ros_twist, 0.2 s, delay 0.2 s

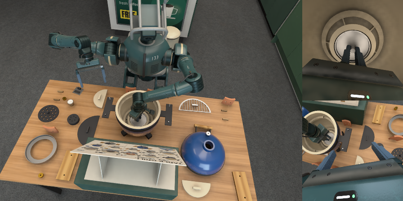R 352 -249 1077, 51 22 -83, 41 -91 0, 110. L 410 -2 839, 1 0 -100, 86 -51 1, 15. Base. Camera 965 71 1879, -56 -1 -83, -9 99 5

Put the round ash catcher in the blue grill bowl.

right_twist: {linear: {x: 0.000, y: 0.000, z: 0.000}, angular: {x: 0.00, y: 0.00, z: 0.00}}
right_gripper: {position: 0.110}
left_twist: {linear: {x: 0.000, y: 0.000, z: -0.023}, angular: {x: 0.00, y: 0.00, z: 0.00}}
left_gripper: {position: 0.000}
cmd_vel: {linear: {x: 0.000, y: 0.000}, angular: {z: 0.00}}
